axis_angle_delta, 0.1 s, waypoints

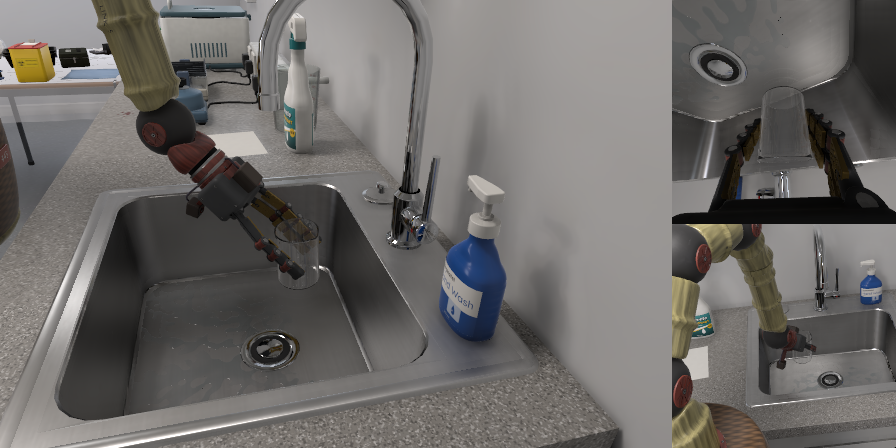R 685 -271 116, 65 -26 -71, 43 90 6, 67. Camera 576 -904 524, 23 85 -48, 97 -25 2

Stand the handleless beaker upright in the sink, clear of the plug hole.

position: 0.3 0.4 -4.7; rotation: -0.56 0.41 0.72 4.0; gripper: 6.4
